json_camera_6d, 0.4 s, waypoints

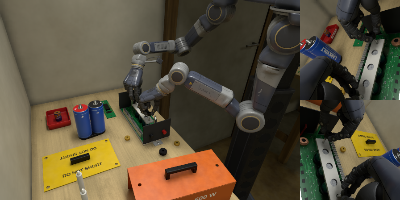R -68 -14 1001, -3 86 52, -32 48 -82, 9, tips 15 33 124, 25 57 126, 6 58 125, -10 43 56, -22 42 51. L -4 53 890, -3 86 51, 95 18 -26, 10, tips 15 -34 124, 24 -58 126, 6 -59 125, -10 -43 56, -22 -42 51. Base. Camera 611, 3 -86 -51
{"right": {"position": [-0.068, -0.014, 1.001], "rotation": [0.947, 0.185, -0.261, -0.319, 0.482, -0.816], "gripper": 0.009, "thumb": [0.015, 0.033, 0.124], "index": [0.025, 0.057, 0.126], "middle": [0.006, 0.058, 0.125], "ring": [-0.010, 0.043, 0.056], "little": [-0.022, 0.042, 0.051]}, "left": {"position": [-0.004, 0.053, 0.890], "rotation": [0.313, -0.479, 0.820, 0.949, 0.182, -0.256], "gripper": 0.010, "thumb": [0.015, -0.034, 0.124], "index": [0.024, -0.058, 0.126], "middle": [0.006, -0.059, 0.125], "ring": [-0.010, -0.043, 0.056], "little": [-0.022, -0.042, 0.051]}, "base": [0.000, 0.000, 0.000]}

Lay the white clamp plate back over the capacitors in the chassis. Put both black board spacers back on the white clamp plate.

{"right": {"position": [-0.069, -0.009, 1.004], "rotation": [0.947, 0.186, -0.261, -0.319, 0.482, -0.816], "gripper": 0.000, "thumb": [0.017, 0.045, 0.120], "index": [0.022, 0.049, 0.123], "middle": [0.006, 0.053, 0.123], "ring": [-0.010, 0.042, 0.056], "little": [-0.022, 0.042, 0.051]}, "left": {"position": [-0.004, 0.056, 0.893], "rotation": [0.313, -0.479, 0.820, 0.949, 0.182, -0.256], "gripper": 0.000, "thumb": [0.016, -0.046, 0.120], "index": [0.023, -0.052, 0.124], "middle": [0.006, -0.054, 0.123], "ring": [-0.010, -0.043, 0.056], "little": [-0.022, -0.042, 0.051]}, "base": [0.000, 0.000, 0.000]}
